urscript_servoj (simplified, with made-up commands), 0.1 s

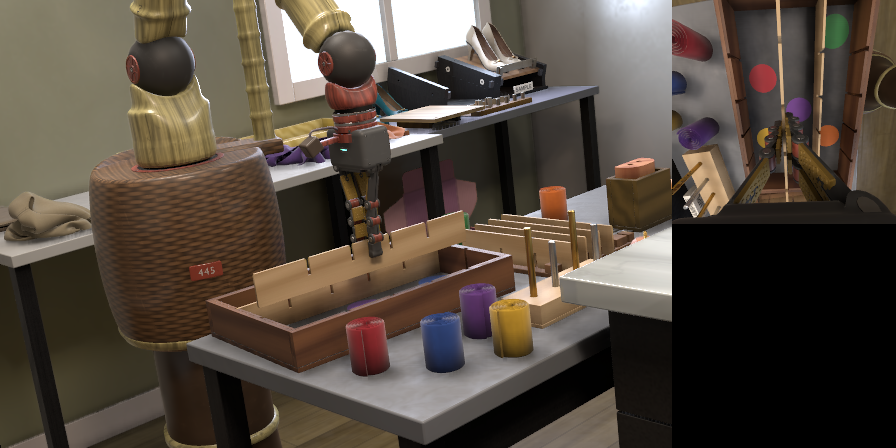R joints -20 21 43 74 0 43 -89, 608 208 112, 0 0 -100, -95 -32 0, 3. Torso joints 283. Camera 2051 -202 498, -95 24 -23, 27 95 -14
servoj([-0.3453, 0.3600, 0.7427, 1.2886, -0.0016, 0.7480, -1.5475])
rq_move(250)
set_torso([0.283])

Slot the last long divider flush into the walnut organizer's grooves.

servoj([-0.3464, 0.3653, 0.7431, 1.2857, -0.0021, 0.7459, -1.5503])
rq_move(255)
